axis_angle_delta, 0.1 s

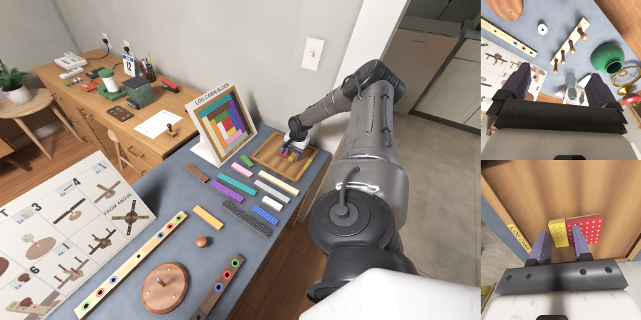R 71 -775 37, 0 0 -100, 90 -43 0, 37. L 479 42 335, 0 0 -100, 0 100 0, 94. Base. Head -79 47. Camera 175 -78 711, 13 -67 -73, -98 -19 0

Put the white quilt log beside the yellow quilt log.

right position: 0.2 0.6 0.8; rotation: 0.00 0.00 1.00 2.5
base: 0.0 0.0 0.0
